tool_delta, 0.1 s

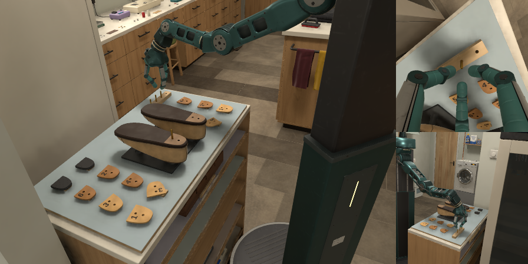R -192 571 1207, 1 100 -1, 100 -1 -2, 24, tips 0 -20 153, 18 10 153, -17 10 152. Base. Camera 664, -3 57 82, 100 5 0

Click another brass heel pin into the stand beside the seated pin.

R501499515501501501501t500500500i500500500m500500500 B500500500
